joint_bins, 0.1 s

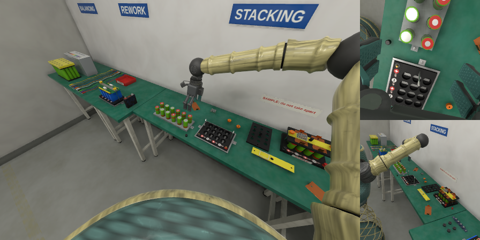R joints 117 21 62 96 -63 -70 -1, 740 38 184, -2 5 -100, 91 -41 -3, 112. Torso joints 592. Camera 131 13 644, 70 12 -70, 17 -99 0

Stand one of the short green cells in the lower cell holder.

128 128 128 128 126 126 129 255 128
